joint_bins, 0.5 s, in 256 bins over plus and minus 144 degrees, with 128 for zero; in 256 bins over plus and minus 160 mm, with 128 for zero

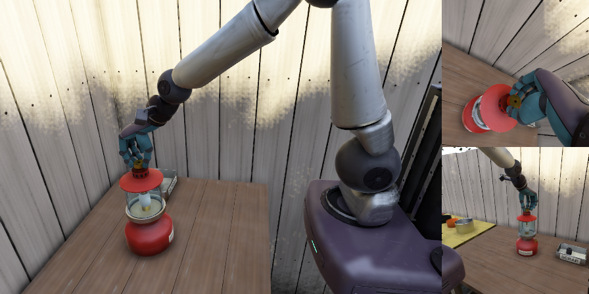R joints 0 22 -15 105 18 18 -16, 577 -98 1097, 0 0 -100, 98 -21 0, 21, tips 14 29 124, 22 64 125, 4 66 125, -12 61 122, -28 62 109. Torso joints 769. Base. Camera 311 483 1457, 8 -88 -46, -100 -9 1

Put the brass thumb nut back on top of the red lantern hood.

101 139 101 123 113 141 180 17 128 128 128 128 128 128 128 128 128 128 128 128 128 128 128 128 128 128 128
